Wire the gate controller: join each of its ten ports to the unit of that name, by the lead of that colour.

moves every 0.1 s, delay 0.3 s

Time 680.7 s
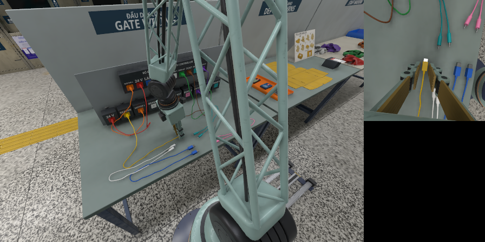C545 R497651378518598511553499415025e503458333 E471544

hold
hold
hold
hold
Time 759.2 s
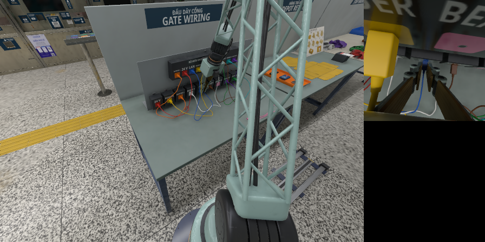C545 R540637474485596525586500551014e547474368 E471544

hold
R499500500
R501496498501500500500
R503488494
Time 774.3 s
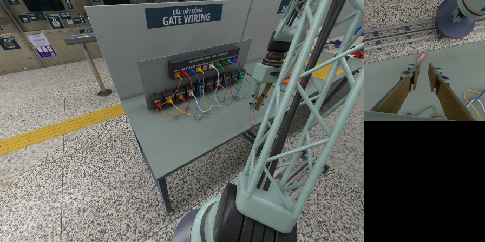C545 R611630412495598483401493486026e579466348 E471544

R503505490500514500500
R502503495500509500500
R501501497
hold
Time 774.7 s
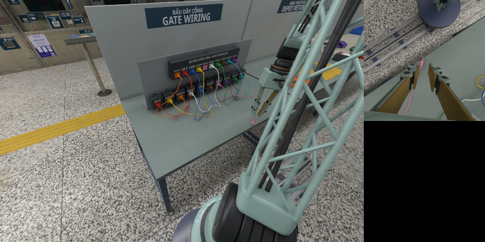C545 R613635405489599488403491522026e584465344 E471544

R500500500
hold
R500501500
R501507502498498499500
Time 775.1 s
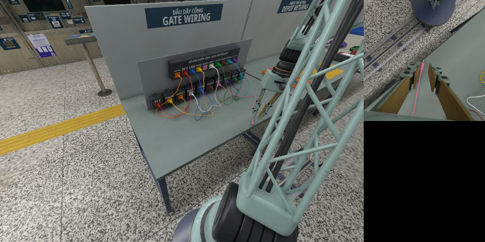C545 R614635403487599489405491530026e585465343 E471544

R501514503496496497500
R500521505495494496500
R500523505495493495500
R501523506496495496500
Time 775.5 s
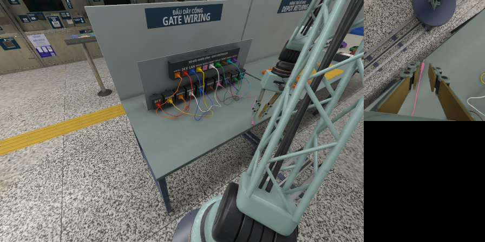C545 R614637404488599488405492529026e585466345 E471544

R500521504498497498500
R500516502
R500510501
R501505500
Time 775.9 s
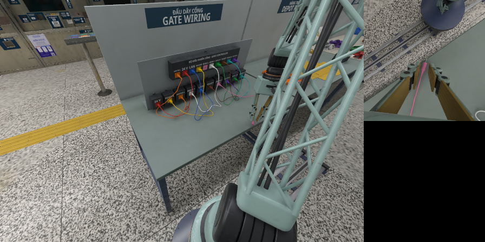C545 R614646406495598480402499521026e585473355 E471544

R500503500
R500501500
hold
hold
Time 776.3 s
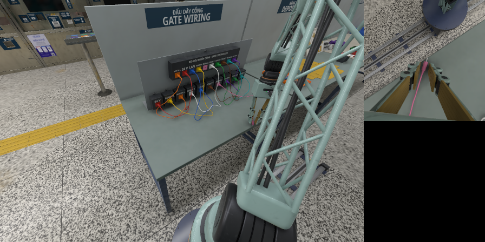C545 R614651406496598479402500520026e586476359 E471544

R500501500500500500490
R500501500500500500490
R500501500500500500490
R500501500500500500490
R500500500500500500492
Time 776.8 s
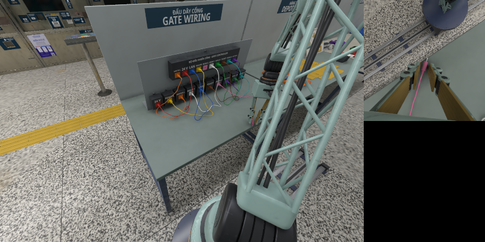C545 R614651406496598480402500520026e586475359 E471544

R500500500500500500486
hold
hold
hold
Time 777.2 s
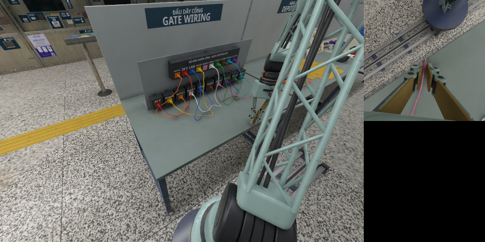C545 R614652406496598480402500520011e586475359 E471544

hold
R500489501
R500477501500498500500
R497466502499490500500
R494462505499482500500
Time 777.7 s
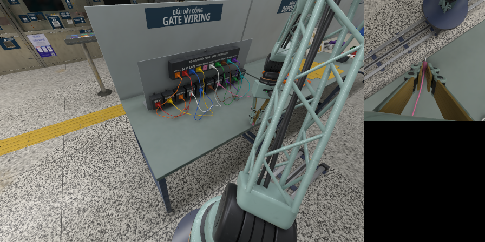C545 R614651406496598480402500520010e586475359 E471544

R492465506499476500500
R491471507499473500500
R491475508499472500500
R491474508499472500500
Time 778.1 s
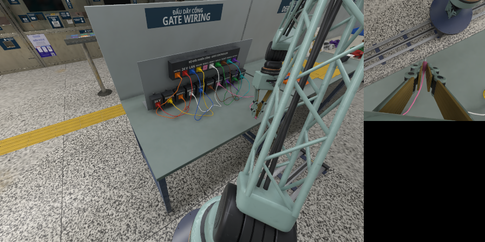C545 R613636408500598480400500501010e580469352 E471544

R492474508500472500500
R492475508500472500500
R492475507500472500500
R491475507499472500500
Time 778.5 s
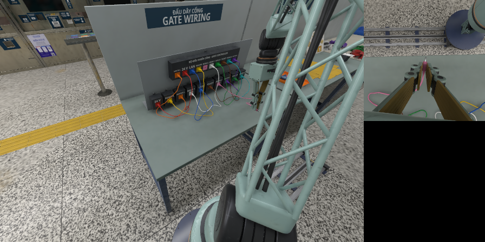C545 R609625411509598481409500459010e571463346 E471544

R491476508499472500500
R490477509500472501500
R489478510500472501500
R488480510500472500500
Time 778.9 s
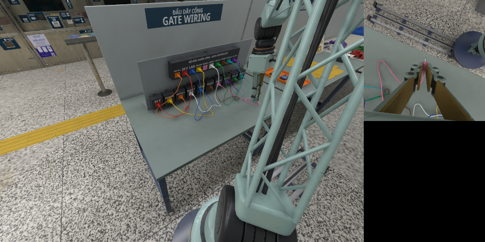C545 R605613415516598486435500424010e564458339 E471544

R487482511500472500500
R487482511500472500500
R486484513500473501500
R485486514500473501500
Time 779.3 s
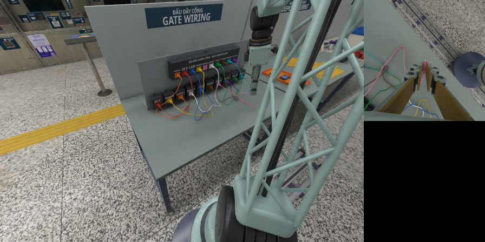C545 R600604419521598494473500404010e558454332 E471544

R484488514501472501500
R483489515501472501500
R482490515501472501500
R481492517500472501500
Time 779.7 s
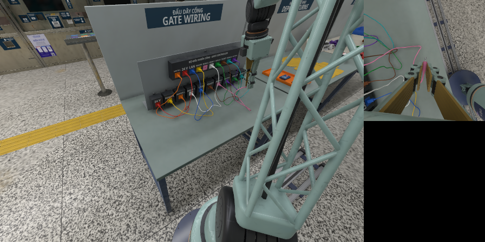C545 R594597425521598502515499401010e554451327 E471544

R480494517500472501500
R480495518500472501500
R479496518501472501500
R479496518501471501500
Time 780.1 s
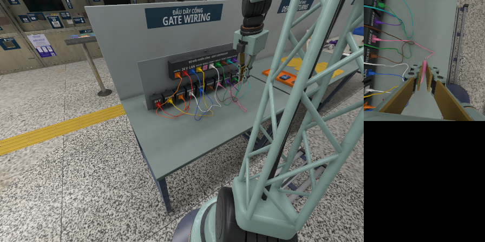C545 R586593432518598511555499417010e552450324 E471544

R479496518501471501500
R479496518501472501500
R479496518500472501500
R479495518500472502500
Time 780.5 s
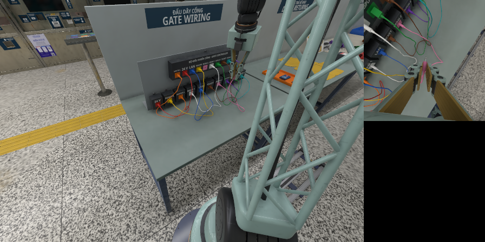C545 R577591440512598517585498448010e550450324 E471544

R479496518500472502500
R479496518501472501500
R478496519501471501500
R478497519501472501500
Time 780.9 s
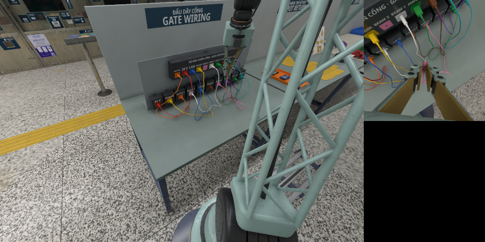C545 R567589448504598519599499488010e549451327 E471544

R477500522500472502500
R476504525500474501500
R478513527501483501500
R481518526501493501500
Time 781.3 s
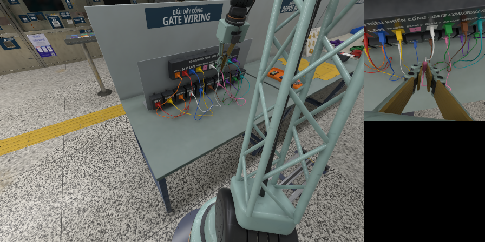C545 R558588456495598519595499531010e549453333 E471544

R487514522502498501500
R490509516
R496502507
R499501502
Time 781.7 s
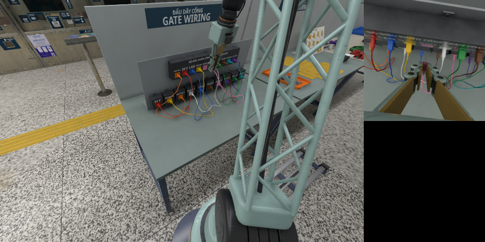C545 R549593467490598516586500551010e548460345 E471544

hold
R500500500
hold
hold
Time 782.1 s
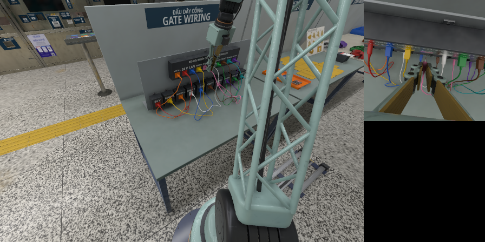C545 R547595470490598518586500551010e547461349 E471544

hold
hold
R499499503
R498499505
R497500506
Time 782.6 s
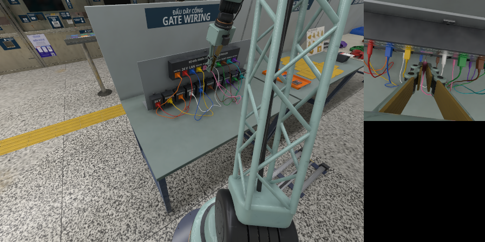C545 R547595470490598518586500550010e547461349 E471544

R496500505
R496500506
R496500506
R496500506
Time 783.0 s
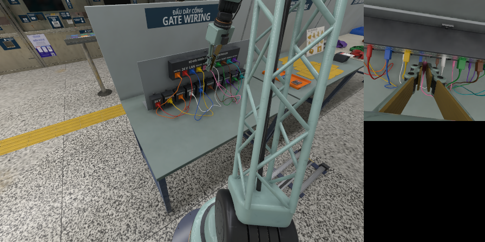C545 R546595472490598518586500550010e547462350 E471544

R496500506
R495501507502500501500
R495500507
R494500509
